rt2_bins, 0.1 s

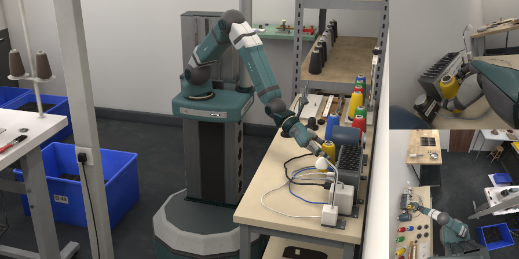R 423 588 855, -10 83 -55, 99 13 0, 39, tips 16 10 124, 16 84 125, 6 43 72. Base. Camera 1944 743 1612, -84 -35 -41, -36 93 -4

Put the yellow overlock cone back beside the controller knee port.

0 128 128 128 128 128 128 153 128 128 128 128 128 128 128 128 129 128 128 128
